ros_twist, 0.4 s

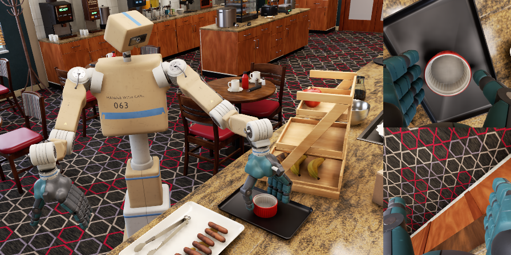R 663 -241 1108, 0 0 -100, 0 100 0, 156, tips 0 -96 181, 43 93 184, 14 93 184, -14 93 184, -43 93 184. L 680 506 1117, 13 5 -99, 39 -92 0, 100, tips 0 65 180, 43 -61 184, 14 -61 184, -14 -61 184, -43 -61 184. Camera 1748 207 1915, -91 4 -41, 8 100 -6

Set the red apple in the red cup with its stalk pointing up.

right_twist: {linear: {x: 0.000, y: 0.000, z: 0.000}, angular: {x: 0.00, y: 0.00, z: 0.00}}
right_gripper: {position: 0.156}
right_thumb: {thumb_x: 0.000, thumb_y: 0.000, thumb_z: 0.000}
right_index: {index_x: 0.000, index_y: 0.000, index_z: 0.000}
right_middle: {middle_x: 0.000, middle_y: 0.000, middle_z: 0.000}
right_ring: {ring_x: 0.000, ring_y: 0.000, ring_z: 0.000}
right_little: {little_x: 0.000, little_y: 0.000, little_z: 0.000}
left_twist: {linear: {x: -0.006, y: -0.012, z: 0.112}, angular: {x: -0.01, y: -0.15, z: 0.04}}
left_gripper: {position: 0.102}
left_thumb: {thumb_x: 0.000, thumb_y: 0.000, thumb_z: 0.000}
left_index: {index_x: 0.000, index_y: 0.000, index_z: 0.000}
left_middle: {middle_x: 0.000, middle_y: 0.000, middle_z: 0.000}
left_ring: {ring_x: 0.000, ring_y: 0.000, ring_z: 0.000}
left_little: {little_x: 0.000, little_y: 0.000, little_z: 0.000}
